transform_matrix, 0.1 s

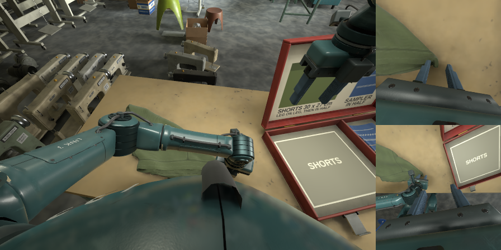R 425 -224 371, 1 1 -100, 18 -98 -1, 59. L 378 -103 48, 18 -4 -98, -19 -98 1, 38. Base. Head 8 52. Camera 104 10 635, 61 9 -79, 14 -99 0
right matrix: 0.984 0.177 0.010 0.425 0.177 -0.984 0.009 -0.224 0.011 -0.007 -1.000 0.371; gripper: 0.059
left matrix: 0.966 -0.187 0.177 0.378 -0.183 -0.982 -0.043 -0.103 0.182 0.010 -0.983 0.048; gripper: 0.038
base: 0.000 0.000 0.000
head: 0.139 0.905

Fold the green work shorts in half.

left matrix: 0.965 -0.191 0.177 0.377 -0.186 -0.981 -0.044 -0.103 0.183 0.009 -0.983 0.074; gripper: 0.042
